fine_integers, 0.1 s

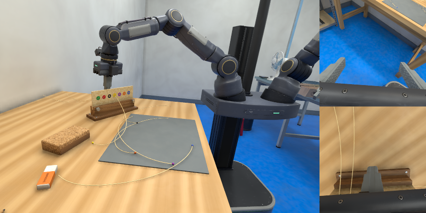R 185 -768 886, -7 -8 -99, -71 71 -1, 0. L 408 76 938, 32 -73 -60, -88 -46 10, 110. Camera 963 -636 1077, -94 12 -31, 11 99 7
18480,-76752,88632,11659,-28107,762,0,40761,7610,93750,20962,-12035,9620,11000

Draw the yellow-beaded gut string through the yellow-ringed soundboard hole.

14961,-78502,89184,11426,-26866,1578,15,40771,7613,93740,20951,-12033,9633,11000
